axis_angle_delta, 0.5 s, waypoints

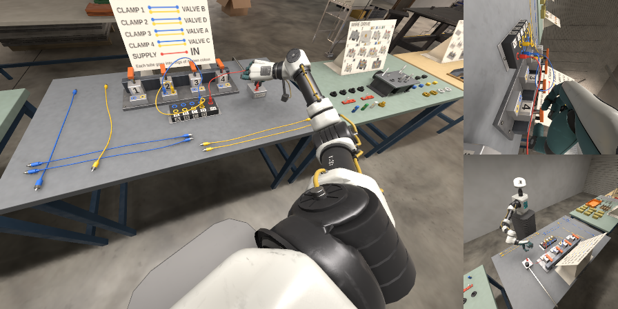R 604 -549 124, 79 -18 -59, 35 91 20, 13, tips 17 27 106, 17 67 108, 6 43 74, -10 41 66, -21 39 60. Base. Camera 101 -52 503, 43 -38 -82, -59 -80 6

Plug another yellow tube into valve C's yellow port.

position: 2.2 11.8 5.6; rotation: 0.63 0.75 0.20 22.8; gripper: 1.3; thumb: 0.0 0.0 0.0; index: 0.0 0.0 0.0; middle: 0.0 0.0 0.0; ring: 0.0 0.0 0.0; little: 0.0 0.0 0.0
